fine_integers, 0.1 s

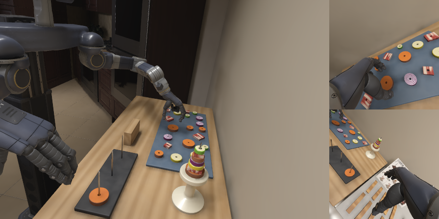R 443 -432 273, 0 1 -100, 88 48 0, 96, tips 15 -12 123, 21 106 124, 4 106 125, -13 107 122, -28 104 102. L 527 245 92, 4 -13 -99, -95 -32 0, 67, tips 15 -6 125, 24 -87 125, 6 -88 125, -10 -40 66, -22 -39 59. Base. Camera 717 -625 542, -24 88 -42, 94 32 12
44268,-43240,27347,-15992,-26959,-39,9600,1495,-1204,12306,2111,10564,12424,395,10632,12533,-1254,10667,12163,-2814,10435,10223,52653,24549,9189,24865,-17779,1629,6685,1464,-577,12483,2373,-8735,12539,609,-8789,12503,-977,-3988,6570,-2174,-3910,5935,0,0,0

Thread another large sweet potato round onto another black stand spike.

44248,-43240,27302,-15994,-26956,-30,9600,1492,-1200,12307,2112,10562,12425,393,10631,12533,-1256,10666,12164,-2815,10434,10224,52986,26949,6932,24947,-17858,1518,6739,1468,-586,12485,2370,-8754,12539,605,-8859,12500,-975,-3970,6600,-2156,-3911,5947,-9,-6,0
